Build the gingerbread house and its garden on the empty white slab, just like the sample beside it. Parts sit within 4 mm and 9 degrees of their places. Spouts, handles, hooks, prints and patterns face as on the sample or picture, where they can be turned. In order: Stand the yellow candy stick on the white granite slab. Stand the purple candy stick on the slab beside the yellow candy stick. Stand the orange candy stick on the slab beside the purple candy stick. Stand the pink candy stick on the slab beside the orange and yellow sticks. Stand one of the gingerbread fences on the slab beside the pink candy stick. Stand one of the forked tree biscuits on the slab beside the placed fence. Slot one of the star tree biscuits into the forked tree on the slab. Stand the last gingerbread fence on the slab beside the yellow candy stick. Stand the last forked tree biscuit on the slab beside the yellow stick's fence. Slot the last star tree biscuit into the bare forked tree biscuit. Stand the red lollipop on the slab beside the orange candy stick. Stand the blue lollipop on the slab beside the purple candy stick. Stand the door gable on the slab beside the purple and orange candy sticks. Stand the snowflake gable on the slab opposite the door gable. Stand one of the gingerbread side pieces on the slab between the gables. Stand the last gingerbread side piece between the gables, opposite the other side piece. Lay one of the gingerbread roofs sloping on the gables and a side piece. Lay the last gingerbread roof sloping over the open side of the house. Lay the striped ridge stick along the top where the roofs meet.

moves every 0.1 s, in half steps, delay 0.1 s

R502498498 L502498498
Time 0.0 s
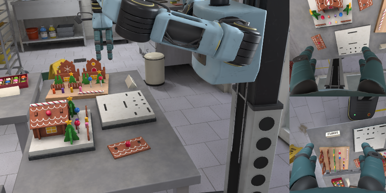C524 R482561593500600500507500400112t519434631i519566631m481566631r481434631e553524616 L463566494500600500493500600112t519566631i519434631m481434631r481566631e495529426

B500497502
B499491509
B497481518
B496471527
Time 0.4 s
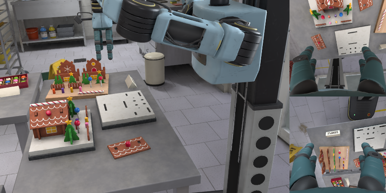C524 R480561593500600500509500400112t519434631i519566631m481566631r481434631e552524617 L463566494500600500491500600112t519566631i519434631m481434631r481566631e495529427

B495462534
R504502506 B495455542
B494448548
B494443553
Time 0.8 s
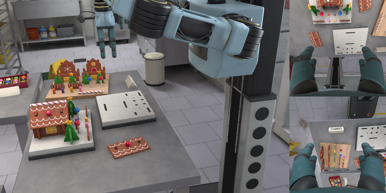C524 R472561599500600500519500402112t519434631i519566631m481566631r481434631e541524629 L465566499500600500481500598112t519566631i519434631m481434631r481566631e503529435

B494439556
B494438557
B494437558
B494439557
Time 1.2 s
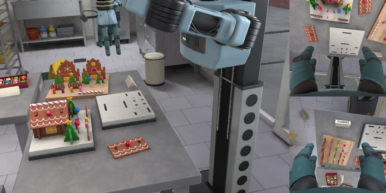C524 R456562607500600500534500406112t519434631i519566631m481566631r481434631e521524647 L465566507500600500466500594112t519566631i519434631m481434631r481566631e513529449

L504500496 B494441554
B494446550
B494452545
B495459538
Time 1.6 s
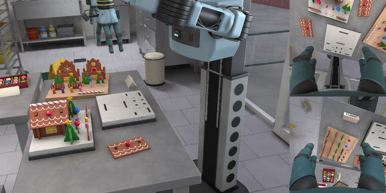C524 R440562612500600500548500412112t519434631i519566631m481566631r481434631e497524661 L465566514500600500452500588112t519566631i519434631m481434631r481566631e521529464

B496467530
B497477522
B498487513
hold
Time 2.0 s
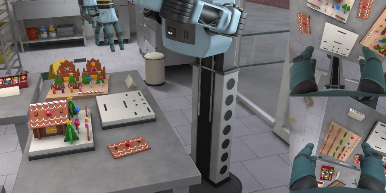C524 R432562613500600500555500417112t519434631i519566631m481566631r481434631e483524668 L464566518500600500445500583112t519566631i519434631m481434631r481566631e525529473

hold
hold
hold
hold
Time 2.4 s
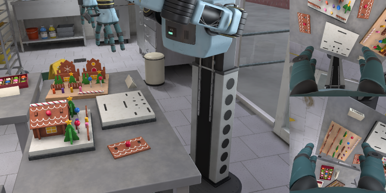C524 R432561613500600500555500417112t519434631i519566631m481566631r481434631e482524668 L464566517500600500445500583112t519566631i519434631m481434631r481566631e525529474

hold
hold
hold
hold
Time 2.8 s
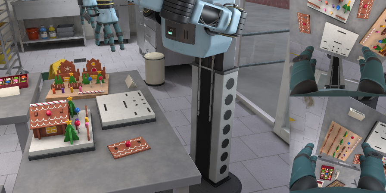C524 R432562613500600500555500417112t519434631i519566631m481566631r481434631e482524668 L464566518500600500445500583112t519566631i519434631m481434631r481566631e525529475

R502502502
R498510508498502500500e496516504
R492524512494504498500e492536510
R486542512490504496500e486558514
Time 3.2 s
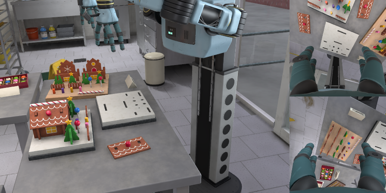C524 R431562614500600499555499416112t519434631i519566631m481566631r481434631e482524669 L464566518500600500445500583112t519566631i519434631m481434631r481566631e525529475

R480560506490502494500e476576512
R478574492490496494500e462588502
R476580472494490496500e448594490
R476578448498484498500e440584477
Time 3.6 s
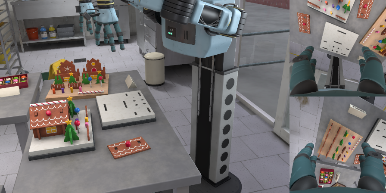C524 R428572614504600493554492416112t519434631i519566631m481566631r481434631e479535671 L464566518500600500445500583112t519566631i519434631m481434631r481566631e525529475

R477568432502478502500
R481554424508474504500e434550453 Le498500504
R483538428510476508500e438536451
R487522440510478510500e452518456 Le500498502
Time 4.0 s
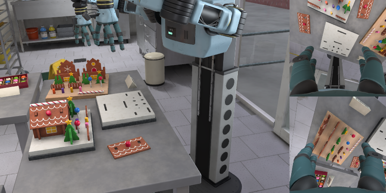C524 R424584604505600495564493423112t519434631i519566631m481566631r481434631e469547666 L464566518500600500445500583112t519566631i519434631m481434631r481566631e525529475

R492512458508484508500e466508468
Re482502482
R502502490
hold
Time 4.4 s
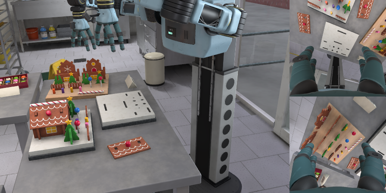C524 R422586598501600500570499429112t519434631i519566631m481566631r481434631e463549660 L464566518500600500445500583112t519566631i519434631m481434631r481566631e525528475

R502500498500500502500
hold
hold
R502494496t500508500i500492500m500492500r500508500 L514500488
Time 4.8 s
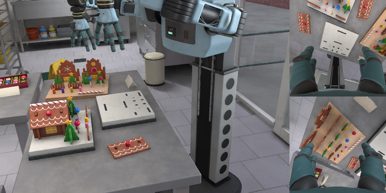C524 R421586597500600500571500429112t519434631i519566631m481566631r481434631e462549660 L464566518500600500445500583112t519566631i519434631m481434631r481566631e525528475

R500492492500498500500t500512500i500488500m500488500r500512500 L528498476
R494494482500496500500t500511500i500489500m500489500r500511500 L550498456e544492454
R488498470500492500500t500511499i500489499m500489499r500511499 L567498437e561490439
R480508458500490500500t500511500i500489500m500489500r500511500 L579500425e575494431
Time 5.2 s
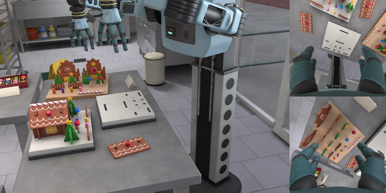C524 R421585596501600500571499430092t519446631i519554632m481554632r481446632e461550658 L468566514500600500445500583112t519566631i519434631m481434631r481566631e528528471

R474518448500488500500t500511500i500489500m500489500r500511500 L585500421e581502431
R469528444500486502500t500512500i500488500m500488500r500512500 L587500419
R467536442500486502500t500512500i500489500m500489500r500511500 L587498419
R469542442500484502500t500512500i500489500m500489500r500511500 L587498419
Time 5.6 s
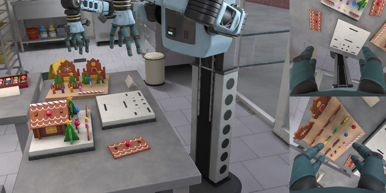C524 R416589588501600500576499435064t519461631i519541631m481541631r481459631e456551652 L481566501499600500445500583112t519566631i519434631m481434631r481566631e541528459

R469546442500484502500t500512500i500488500m500488500r500512500 L589498419
R471550444500484502500t500505500i500488500m500488500r500512500 L589500419
R471556446500484502500t500505500i500495500m500495500r500505500e476514448 L589500419
R476560450500484502500t500504500i500494500m500494500r500506500 L587500419
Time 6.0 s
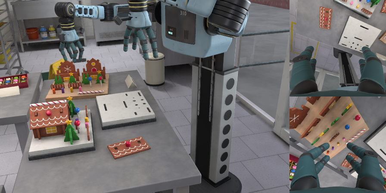C524 R411596579501600500582499442039t519473631i519528632m481528632r481472632e451555643 L495566488499600500445500583112t519566631i519434631m481434631r481566631e557531451

R476564456500484502500t500507499i500490498m500490498r500510498 L587498419
R480566462498484502500t500501500i500497500m500497500r500503500 L587498419
R482570466498484502500 L589498419
R488572474500486502500 L589498419e602524499
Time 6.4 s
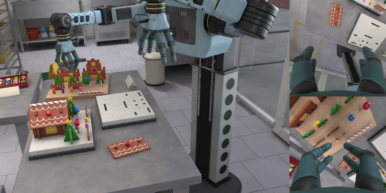C524 R406607571501600500586499450029t519477631i519522631m481522631r481478631e448557636 L509566475499600500445499583112t519566631i519434631m481434631r481566631e574535447

R492570480500486502500i500501500m500501500r500499500 L587498419e596524505
R496564488500488502500 L585500423e592520511
R498554494498490502500 L579500427
R498542498 L565500441
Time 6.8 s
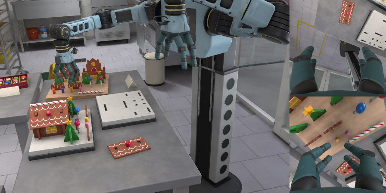C524 R405618568501600501590500456031t519476631i519524631m481524631r481476631e447561632 L522566462499600500445499583112t519566631i519434631m481434631r481566631e590539447

R500532502500496502500 L548498458
R500522502 L528498476
R502514502
R500508500
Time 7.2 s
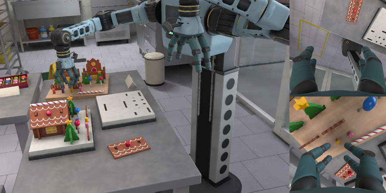C524 R404623568500600501591500459031t519476631i519524631m481524631r481476631e448563631 L530566455500600500445500583112t519566631i519434631m481434631r481566631e599542449

hold
hold
R502500502
hold
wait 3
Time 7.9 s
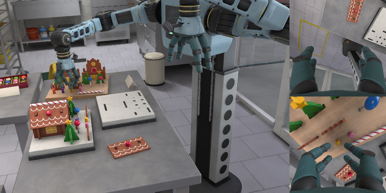C524 R404624568500600500591500459031t519476631i519524631m481524631r481476631e448563631 L530566455500600500445500583112t519566631i519434631m481434631r481566631e600542449

R504498502 L504498502
hold
hold
R502498502
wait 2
R500514500498500500500t500505500i500495500m500495500r500505500
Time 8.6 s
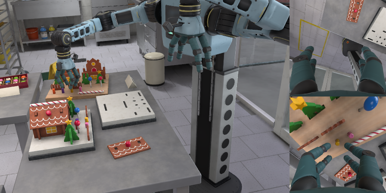C524 R405624568500600500591500459031t519476631i519524631m481524631r481476631e448563631 L530566455500600500445500583112t519566631i519434631m481434631r481566631e600542449

R498528498
R498536498t500505500i500495500m500495500r500505500
R500530500t500505500i500495500m500495500r500505500
R502518500t500505500i500495500m500495500r500505500
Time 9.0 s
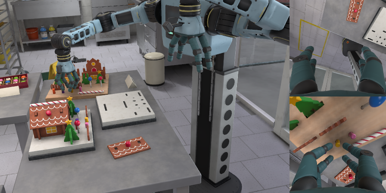C524 R404628567500600500591500459021t519481631i519519631m481519631r481481631e448564631 L530566455500600500445500583112t519566631i519434631m481434631r481566631e600542449

R502508502t500506500i500495500m500495500r500505500
Rt500506500i500495500m500495500r500505500
R502500502t500506500i500495500m500495500r500505500
Rt500501500i500499500m500495500r500505500
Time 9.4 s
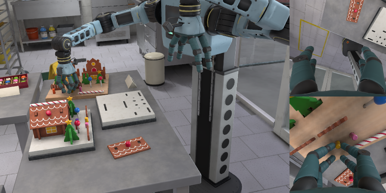C524 R404630568500600500591500459010t519488632i519514631m481513631r481487631e448565630 L530566455500600500445500583112t519566631i519434631m481434631r481566631e600542449

Rm500495500r500505500
Rm500495500r500505500
Rm500495500r500505500
Rt500505498i500493498m500496498r500504498
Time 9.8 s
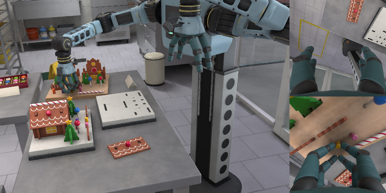C524 R404630568500600500591500459010t519488632i519514632m481507631r481493631e448565630 L530566455500600500445500583112t519566631i519434631m481434631r481566631e600542449

Rt500508497i500488496m500492496r500508496
Rt500510496i500485494m500489494r500511494
Rm500489494r500511494
R502492500t500510496
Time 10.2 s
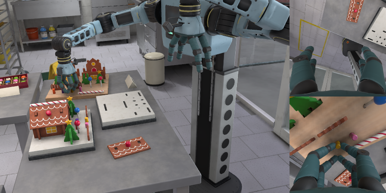C524 R404630568500600500591500459007t519489631i519512631m481506630r481494630e448565630 L530566455500600500445500583112t519566631i519434631m481434631r481566631e600542449

R502486500
R502474500
R504464500500498500500
R518452496500494500500
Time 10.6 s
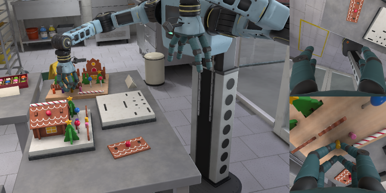C524 R404628567500600500591500459007t519489631i519512631m481506630r481494630e448565631 L530566455500600500445500583112t519566631i519434631m481434631r481566631e600542449

R538446486500488500500
R570446473500482500500
R598450459500478500500
R622460451500474498500
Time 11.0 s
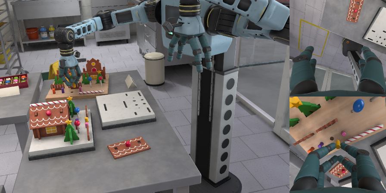C524 R411620565499600500594501465007t519489631i519512631m481506630r481494630e448562632 L530566455500600500445500583112t519566631i519434631m481434631r481566631e600542449

R632468447500472498500
R635476445500472498500
R637482445500472498500
R639486445500472498500
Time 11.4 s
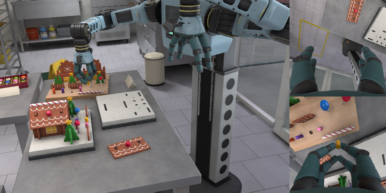C524 R431614556499600500598501479007t519489631i519512631m481506630r481494630e448562632 L530566455500600500445500583112t519566631i519434631m481434631r481566631e600542449

R639490445500472498500
R639494445500472498500
R639498445500472498500e491512422
R639502445500472498500
